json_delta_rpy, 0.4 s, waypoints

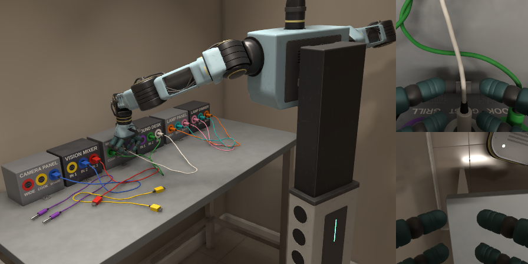R 331 -369 141, 0 0 -100, -25 97 0, 24, tips 19 -20 109, 19 20 109, -19 20 109, -19 -20 109. L 529 424 54, 4 1 -100, -30 95 0, 27, tips 19 22 109, 19 -22 109, -19 -21 109, -19 21 110. Base. Camera -852 921 641, 81 -49 -33, -53 -85 -4

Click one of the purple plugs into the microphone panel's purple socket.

{"right": {"position": {"x": -0.4, "y": 0.2, "z": 0.2}, "rotation": {"roll": 0.0, "pitch": -0.1, "yaw": 0.0}, "thumb": {"thumb_x": 0.0, "thumb_y": 0.0, "thumb_z": 0.1}, "index": {"index_x": 0.0, "index_y": -0.1, "index_z": -0.3}, "middle": {"middle_x": 0.0, "middle_y": -0.1, "middle_z": 0.1}, "ring": {"ring_x": 0.0, "ring_y": 0.1, "ring_z": 0.1}}, "left": {"position": {"x": -20.9, "y": -3.6, "z": 29.7}, "rotation": {"roll": -0.1, "pitch": 0.4, "yaw": -0.1}, "grip": 0.22, "thumb": {"thumb_x": 0.0, "thumb_y": -2.0, "thumb_z": 0.0}, "index": {"index_x": 0.0, "index_y": 0.5, "index_z": 0.2}, "middle": {"middle_x": 0.0, "middle_y": 0.2, "middle_z": 0.2}, "ring": {"ring_x": 0.0, "ring_y": -0.6, "ring_z": 0.1}}, "base": {"forward": 0.1, "left": 0.1, "turn_left": 0.0}}
